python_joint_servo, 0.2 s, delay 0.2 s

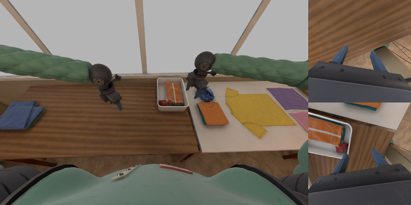R joints 84 60 -91 131 84 -88 -46, 575 -234 324, 0 0 -100, -89 -46 0, 69. L joints 113 57 -124 143 85 -71 45, 481 219 323, 1 0 -100, -62 -79 0, 67. Torso joints 843. Base. Head 0 52. Camera 135 1 795, 61 0 -79, 0 -100 0
right.servo_j([1.466, 1.051, -1.582, 2.286, 1.461, -1.530, -0.806])
right.gripper.move(0.069)
left.servo_j([1.966, 1.002, -2.169, 2.489, 1.475, -1.244, 0.779])
left.gripper.move(0.067)
torso.move(0.843)
base.move(0.000, 0.000, 0.000)
head.move(0.000, 0.908)

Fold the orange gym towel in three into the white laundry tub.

right.servo_j([1.464, 1.055, -1.581, 2.294, 1.459, -1.531, -0.792])
left.servo_j([1.968, 1.009, -2.171, 2.492, 1.476, -1.251, 0.773])
left.gripper.move(0.070)
base.move(0.000, 0.000, 0.001)
head.move(0.002, 0.907)
